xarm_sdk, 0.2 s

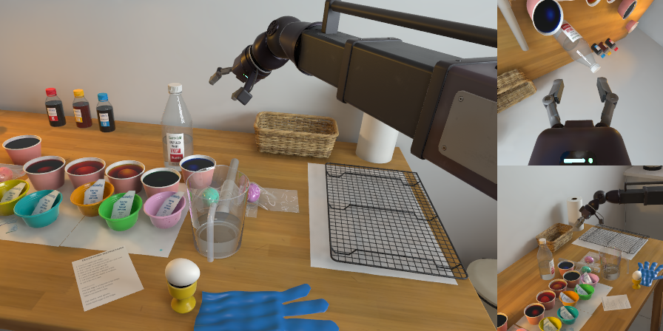R 742 478 275, 38 65 -65, -28 76 59, 50. Camera -33 337 520, 87 9 -49, 13 -99 5
arm.set_servo_cartesian([742.2, 477.7, 275.2, 137.9, 28.3, 177.1])
arm.set_gripper_position(605)

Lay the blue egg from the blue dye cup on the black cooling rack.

arm.set_servo_cartesian([742.6, 476.8, 249.1, 136.8, 28.5, 176.6])
